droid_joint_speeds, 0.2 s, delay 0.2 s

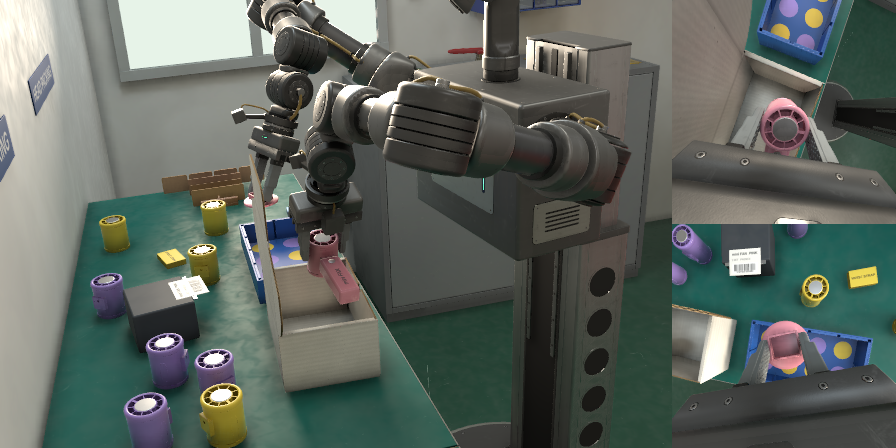R joints 133 41 -113 142 -68 0 -3, 447 -237 193, 41 9 -91, 21 -98 0, 41. L joints 114 23 -97 121 -56 16 -77, 422 33 170, -3 -39 -92, -100 5 1, 54. Torso joints 628. Base. Camera 812 1123 697, -33 -86 -39, -92 38 -7

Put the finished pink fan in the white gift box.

[0.00, 0.01, 0.00, -0.01, 0.00, 0.00, -0.02, 0.65, -0.12, -0.05, -0.05, 0.01, 0.02, -0.18, 0.07, 0.53, -0.001, 0.000, 0.000, 0.00]
